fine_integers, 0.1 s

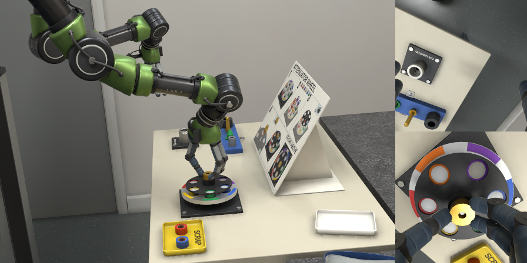R 496 -56 87, 1 -1 -100, 90 -43 1, 18, tips 0 -18 144, 12 17 146, -12 16 145. L 309 457 186, 0 0 -100, -43 90 0, 126, tips 0 75 145, 12 -74 147, -12 -74 147. Base. Camera 569 -1539 743, -6 94 -34, 100 4 -7
49571,-5644,8678,26484,16625,-14,1773,0,-1821,14415,1151,1720,14551,-1152,1603,14549,30854,45667,18630,-7002,30612,-18,12610,0,7518,14543,1151,-7407,14654,-1151,-7407,14654,0,0,0

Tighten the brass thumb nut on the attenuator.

49680,-5402,8770,30586,6910,47,277,0,-247,13796,1152,471,14108,-1151,461,14078,30864,45718,18601,-7003,30611,-24,12610,0,7520,14542,1152,-7410,14652,-1151,-7410,14652,12,2,1
